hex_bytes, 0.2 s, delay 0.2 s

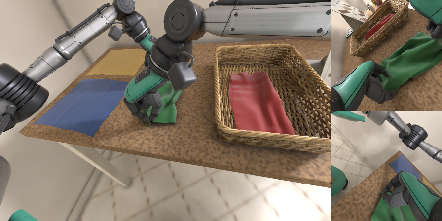R -79 261 218, 0 100 -1, -100 0 0, 0, tips 14 41 123, 17 55 124, 7 45 63, -10 43 56, -22 42 51. L -61 275 419, -17 99 4, -96 -17 20, 27, tips 15 -18 124, 15 -76 125, 6 -44 74, -10 -40 66, -21 -39 60. Base. Head 22 28. Camera 1096, -10 74 67, 99 14 0

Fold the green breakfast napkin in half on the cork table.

7FC8198058017E581EFFF800800800800800800800800800800800800800800800808821809800800800B80800800800800800800800800800800800800800800800800800800800800
